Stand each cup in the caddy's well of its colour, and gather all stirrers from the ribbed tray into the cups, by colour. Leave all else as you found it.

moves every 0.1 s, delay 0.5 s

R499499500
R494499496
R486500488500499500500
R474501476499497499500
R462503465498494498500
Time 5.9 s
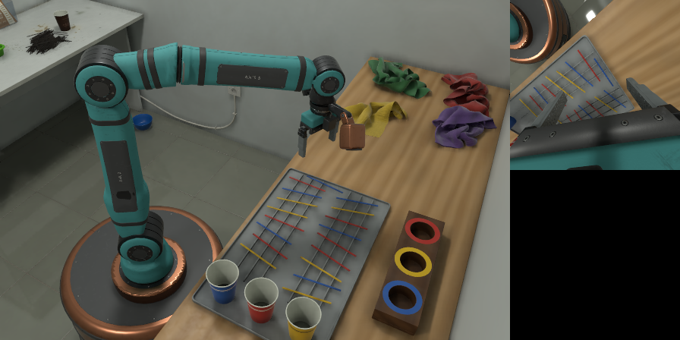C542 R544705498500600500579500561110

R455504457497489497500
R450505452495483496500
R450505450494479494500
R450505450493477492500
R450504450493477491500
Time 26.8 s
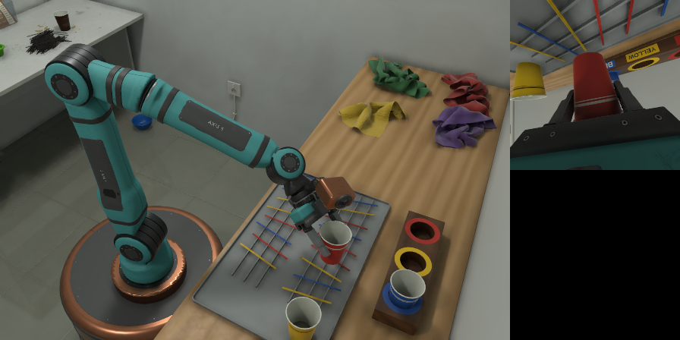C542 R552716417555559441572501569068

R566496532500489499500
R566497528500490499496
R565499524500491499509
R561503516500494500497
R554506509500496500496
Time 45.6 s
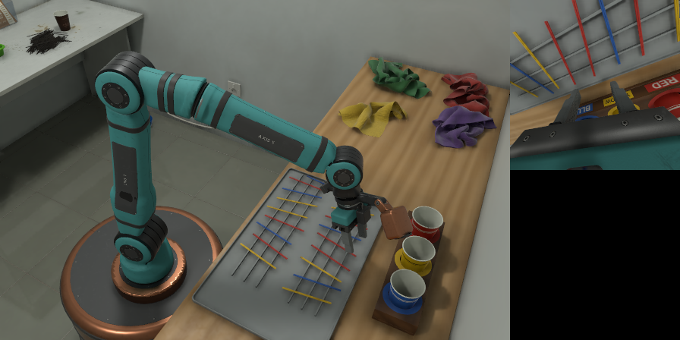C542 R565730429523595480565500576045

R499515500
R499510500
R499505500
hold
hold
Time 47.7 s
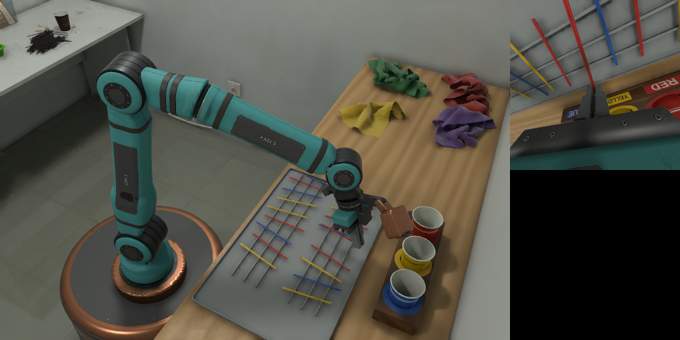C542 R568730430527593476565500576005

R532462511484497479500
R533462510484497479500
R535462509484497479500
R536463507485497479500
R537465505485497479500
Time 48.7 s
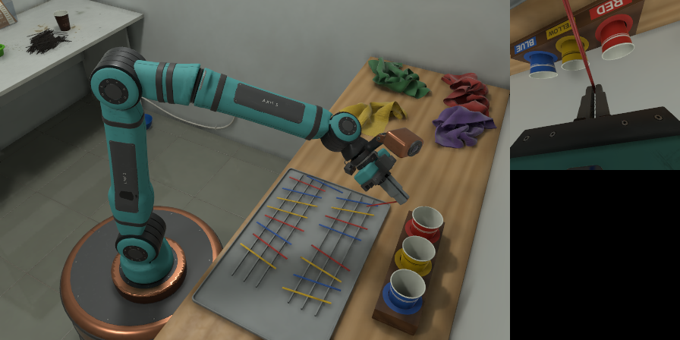C542 R595696438571546446560500580005

R532540495495499493500
R516552497
R504554499
R500547499
R498538499
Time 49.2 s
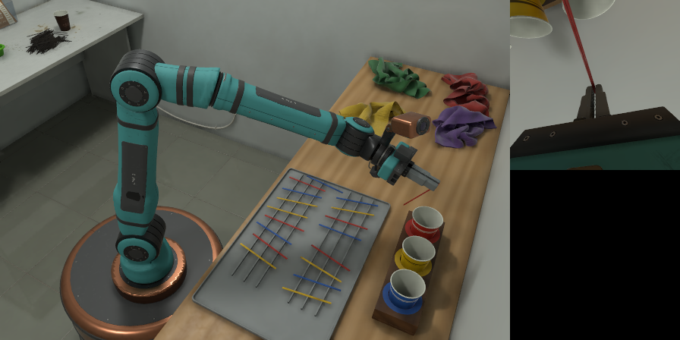C542 R611687439580518443558500581005

R499526499
hold
hold
hold
hold
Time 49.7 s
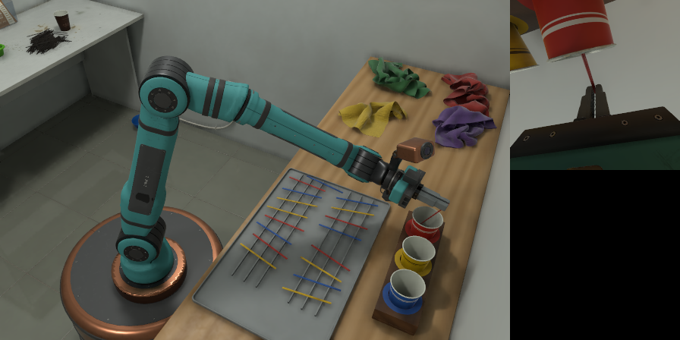C542 R620706438582510443557500582005

R497497501500500500514
R494496502
R487492504
R478488505501500501500
R464488502504501505500
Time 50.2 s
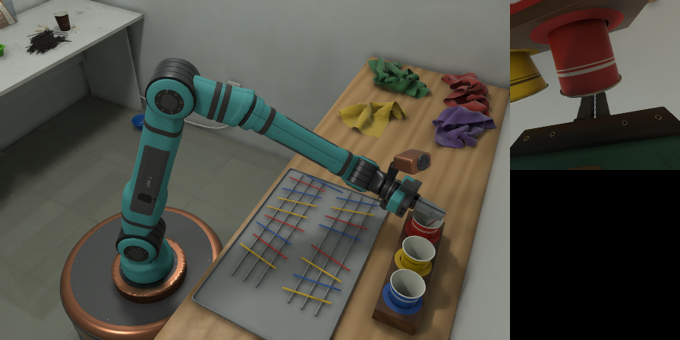C542 R620713438581510443557500582005

R452492497507501509500
R450498491511502514500
R454504488513503518500
R462508487515503520500
R465510488515503520500
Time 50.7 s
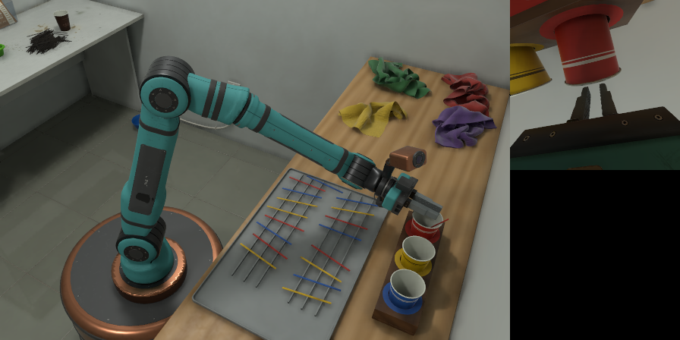C542 R616711439581511443557500582019

R467510487515502520500
R467510487515502519500
R466511486516503520500
R466512486517503520500
R466513487517503520500
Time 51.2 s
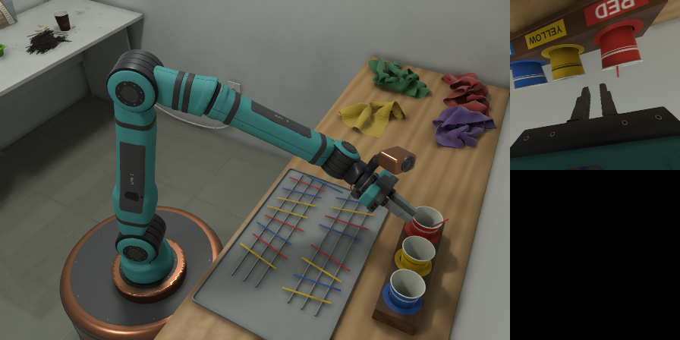C542 R597712434573540444560500580019

R465513487517503520500
R465514488517503520500
R466514488517503520500
R466516488518502520500
R466517488518502519500
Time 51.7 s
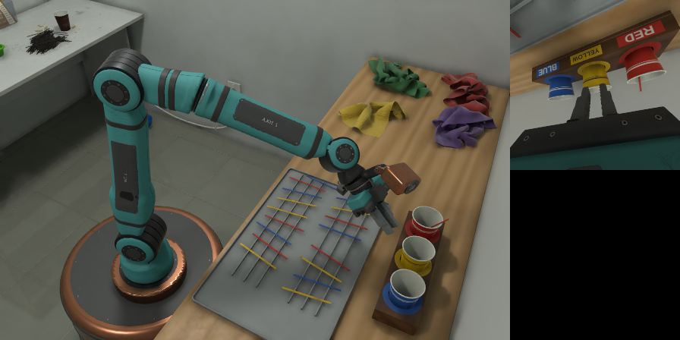C542 R585716428558566453563500577019

R465522487517502518500
R463528486516503517500
R469535487512502513500
R478539491
R487536495
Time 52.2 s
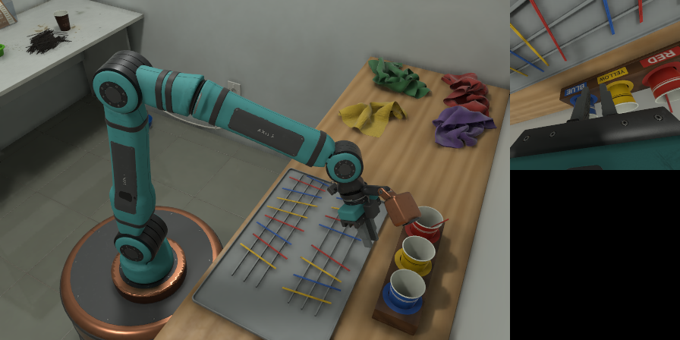C542 R571723423534589470566500575019

R494529498
R497518499
hold
hold
hold
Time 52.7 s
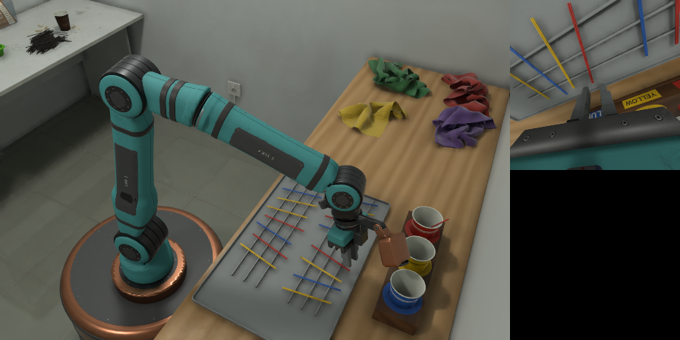C542 R559738418516598486568499574019

R499498500500500501488
hold
hold
hold
hold
R500490501
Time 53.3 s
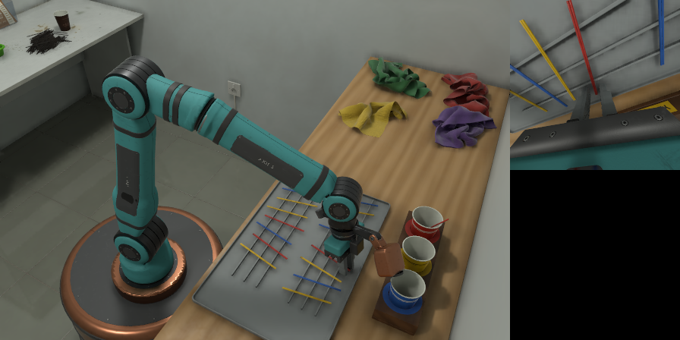C542 R559743418516598486568500574019

R501478501500500499500
R510463504497500497500
R520453507494499494500
R530451510490498489500
R534453511487498485500
R536457510485497482500
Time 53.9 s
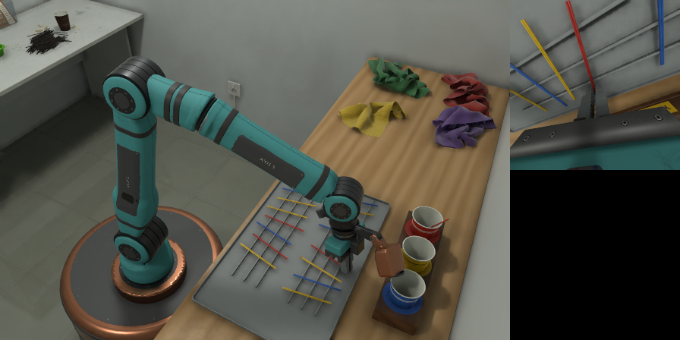C542 R559742418515598486568500574005

R536460511484497481500
R536462511483497480500
R537463511483497480500
R537463511483497480500
R537463511484497480500
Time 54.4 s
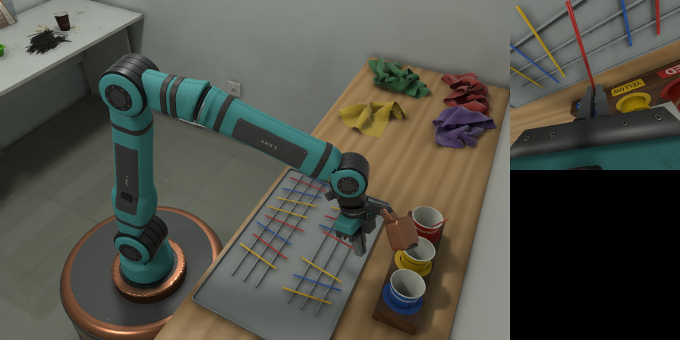C542 R569724421527593476567500575005

R537463513484496480500
R537463513484496480500
R538464514484496479500
R538465514484497479500
R540466516485497479500
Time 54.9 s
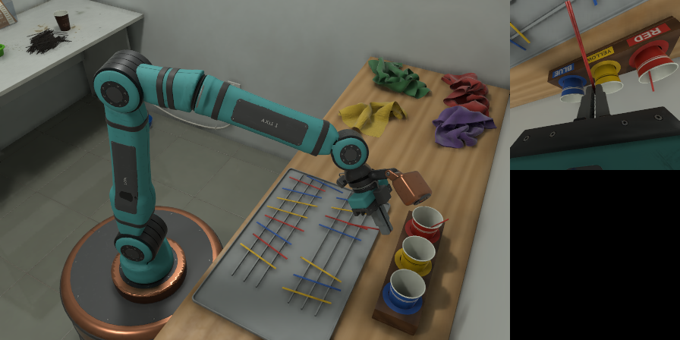C542 R583711424549577459564501577005

R542468517485497479500
R548478520487496482500
R553492522489497485500
R546517520493498490500
R531541513
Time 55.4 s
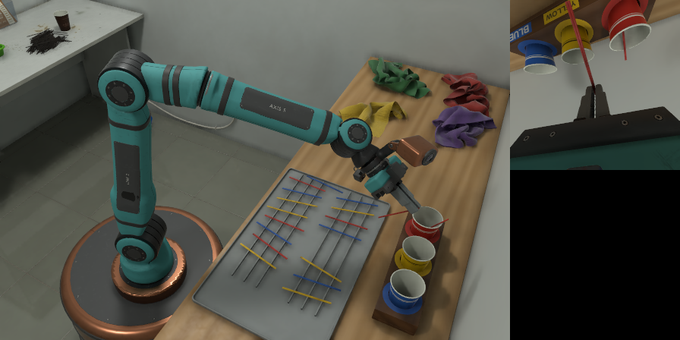C542 R600695430570546446560501580005

R514552507
R504553502
R500545500
R499534500
R499522499
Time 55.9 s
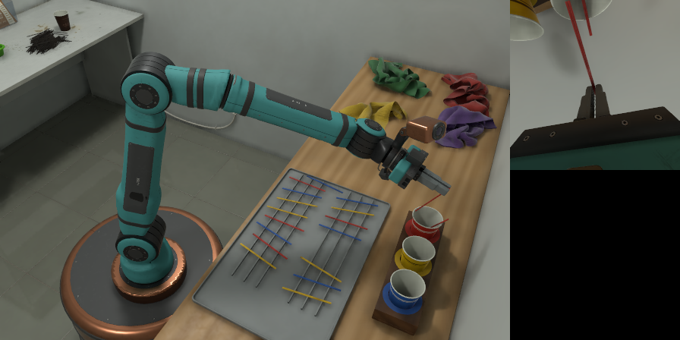C542 R617690438579523444558501582005

hold
R498503500
hold
hold
hold
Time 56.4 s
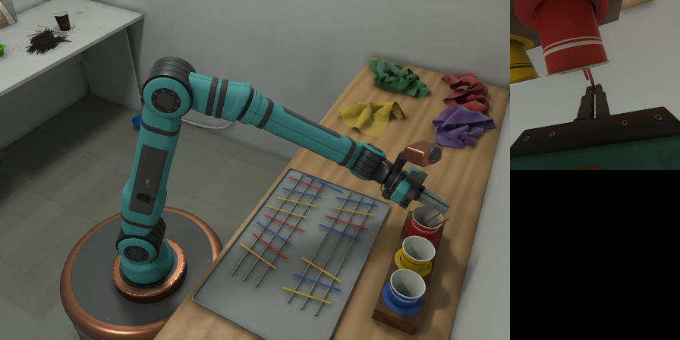C542 R621710439580521444557500582005

R498496501500500500514
R495494502
R490488505
R483484507501500501500
R472481510503499504500
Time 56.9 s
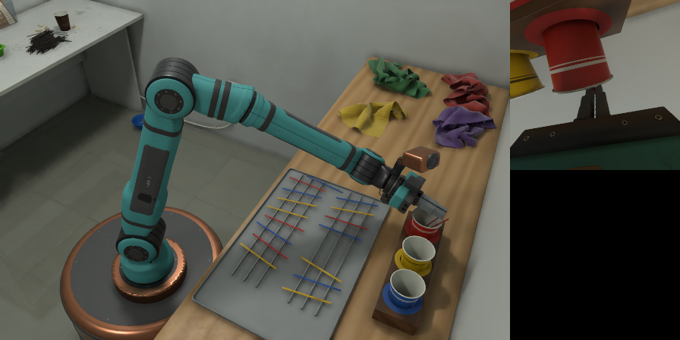C542 R621713439580521444557500582005

R462483510506499509500
R457489508510498514500
R458498506512498518500
R462507503514497519500
R464512502514497520500
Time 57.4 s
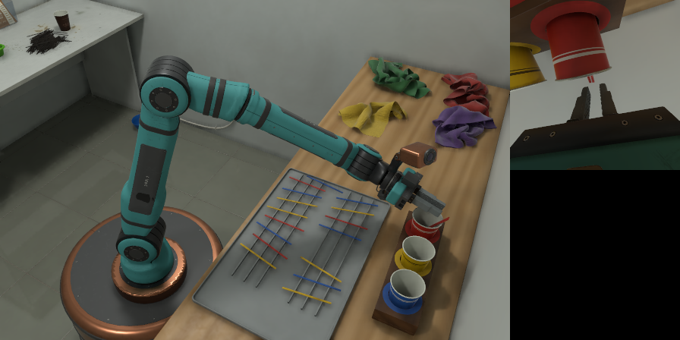C542 R618710441580521444557500582019

R465514500514497520500
R465516500514497521500
R466518500513497521500
R466520499513497521500
R466521500513497521500
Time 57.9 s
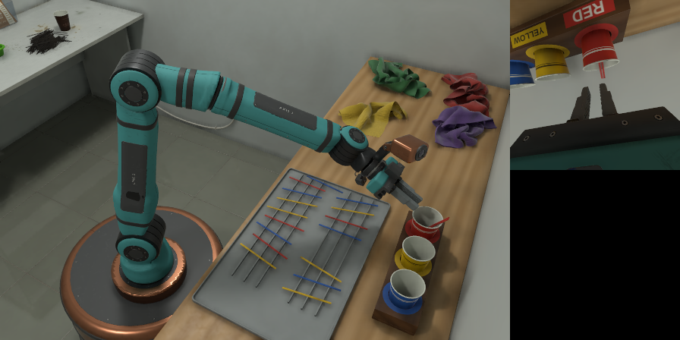C542 R603709443574545451555500583019

R467521500514497522500
R467522500513497522500
R469524500513496522500
R468530500512497520500
R470536499511497518500
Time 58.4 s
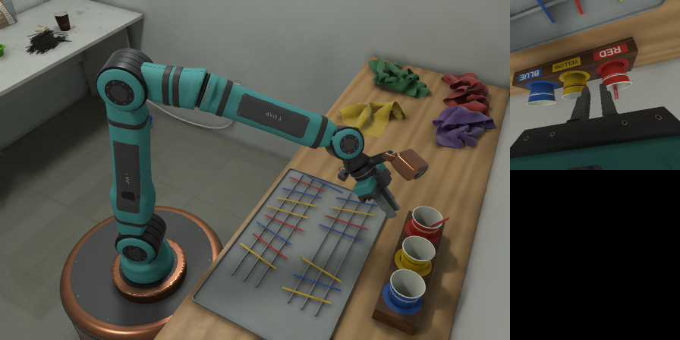C542 R589716442559572464552501586019

R476540499507498513500
R484540499
R492533500501500503500
R496525500
R498515500
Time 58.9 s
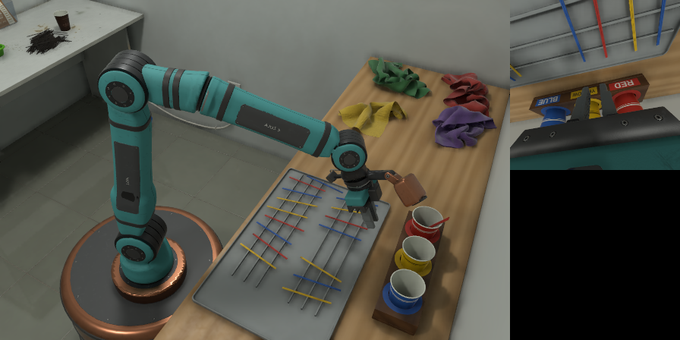C542 R576727442535592481548500588019

hold
hold
hold
hold
R499498500500500500488
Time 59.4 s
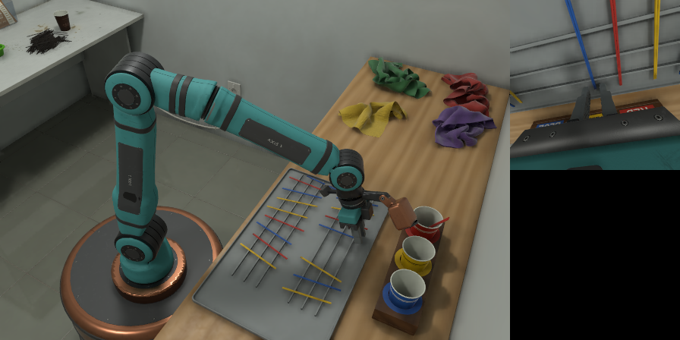C542 R572741442527595485547500588019

hold
hold
hold
R499492500
R499481500
R501466497499501497500
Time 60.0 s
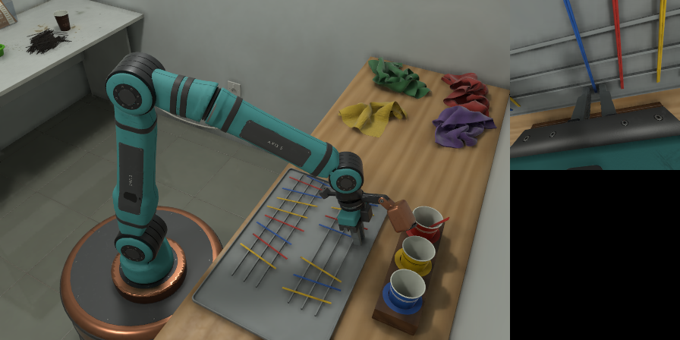C542 R571742442527595485547500588007

R503451493497502493500
R506444487493504488500
R507445483490506484500
R509450478488508481500
R510455475487508479500
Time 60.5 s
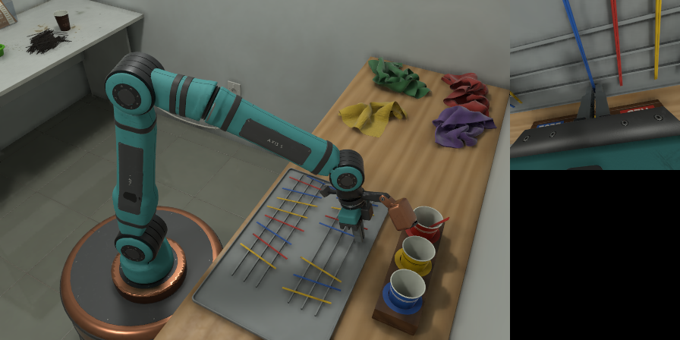C542 R571739442527595485547500588005

R511458472486508479500
R511461470485508479500
R511463467485508480500
R512465465485508480500
R512467463484508480500
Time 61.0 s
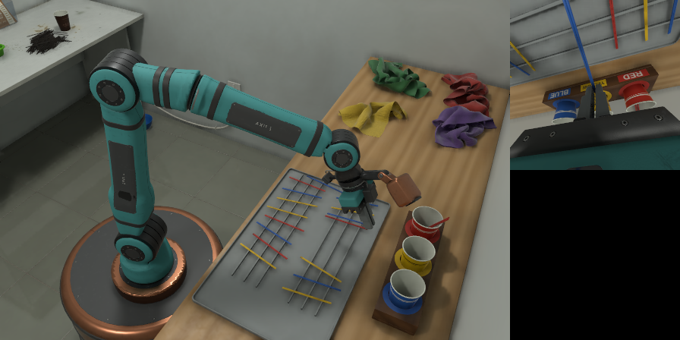C542 R575718434545585471554500584005

R512468463483508481500
R512470462483508481500
R512471461483508482500
R512473460482508482500
R512474459482508482500
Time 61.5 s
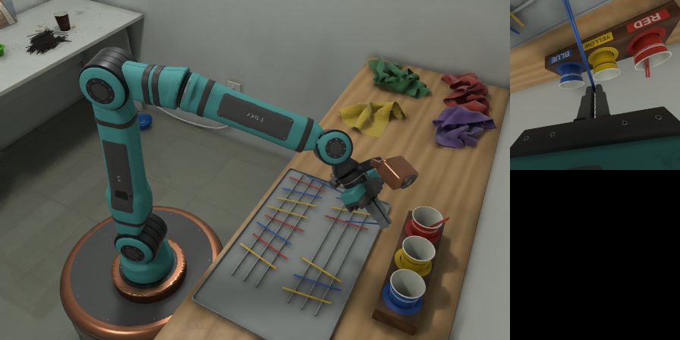C542 R580704422560564452563500578005

R514478454482508483500
R517484445484507486500
R517502446488505490500
R513526456493503494500
R507545472
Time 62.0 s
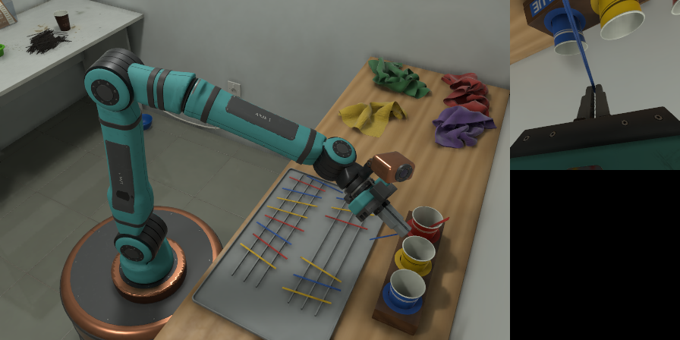C542 R585693406566534433571500570005

R502552486
R500547495
R498538499
R498526500
R498515500
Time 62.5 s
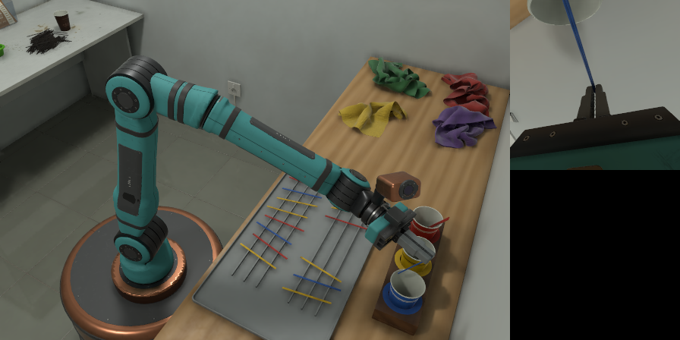C542 R592694387564512424576500565005

hold
hold
hold
hold
R498497502500500500514
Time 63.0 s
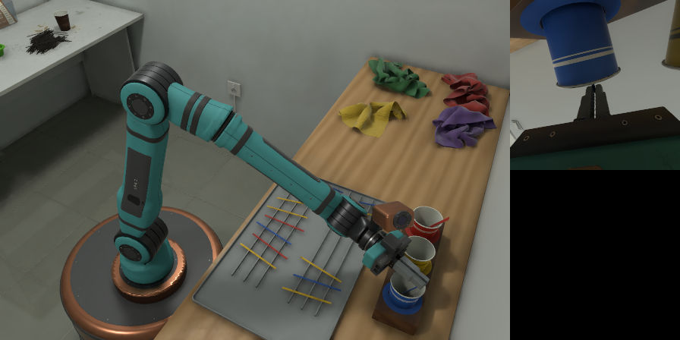C542 R592711385564511424576500564005

R497496504
R493492510
R489489517
R485488532503498502500
R483491544506496505500
R484497548511494509500
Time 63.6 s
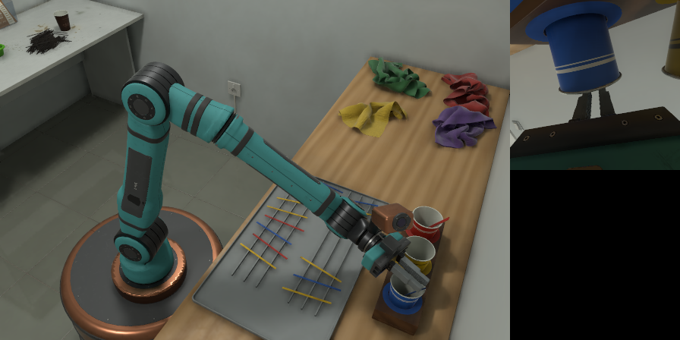C542 R592712385564511424577500564019

R487502547514493513500
R490507543516491515500
R492509542516490516500
R493510541515490516500
R494510540515490516500
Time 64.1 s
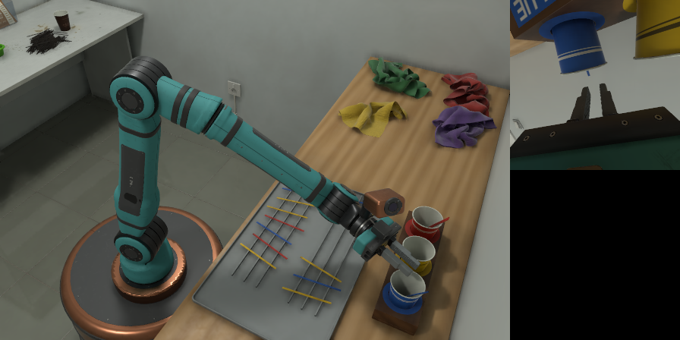C542 R588709396565515426575500566019

R494511540515491516500
R494512541515490517500
R493514541514490517500
R493514541514490518500
R493515540513490518500
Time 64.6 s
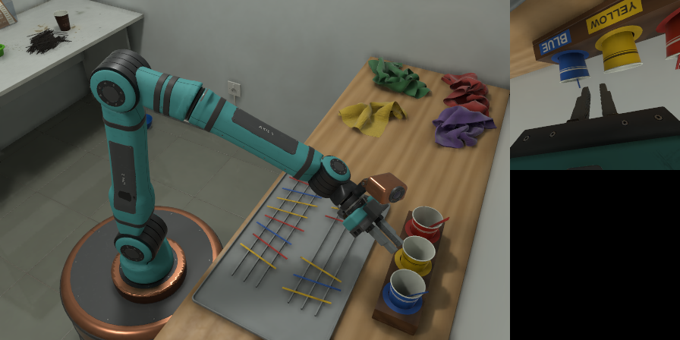C542 R584712413567544440567501574019

R493516541513490519500
R492518541513490519500
R492520540512490520500
R491527540511491518500
R492533539509492516500
